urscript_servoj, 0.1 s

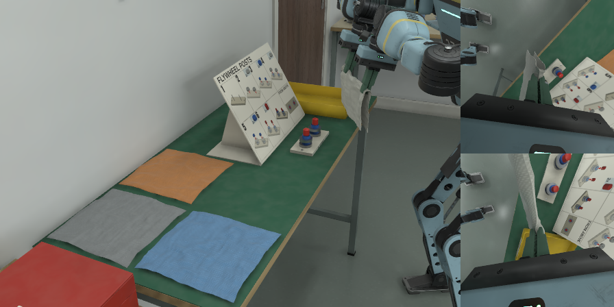R joints 110 35 -85 125 77 -94 -2, 421 -115 213, 26 -2 -97, 97 2 26, 2. L joints 104 27 -79 120 -106 100 1, 423 74 212, 25 0 -97, 97 1 25, 2. Torso joints 455. Base. Camera 900 1416 721, -4 -89 -46, -100 7 -4
servoj([1.9258, 0.6094, -1.4912, 2.1771, 1.3511, -1.6485, -0.0429]) # right
rq_move(250) # right
servoj([1.8153, 0.4747, -1.3795, 2.0997, -1.8432, 1.7472, 0.0130]) # left
rq_move(250) # left
set_torso([0.455])
set_base([0.000, 0.000, 0.0000])

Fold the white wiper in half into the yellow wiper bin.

servoj([1.9259, 0.6097, -1.4910, 2.1783, 1.3512, -1.6486, -0.0430]) # right
rq_move(248) # right
servoj([1.8156, 0.4744, -1.3794, 2.1002, -1.8428, 1.7482, 0.0146]) # left
rq_move(247) # left
set_base([-0.014, -0.036, 0.0325])
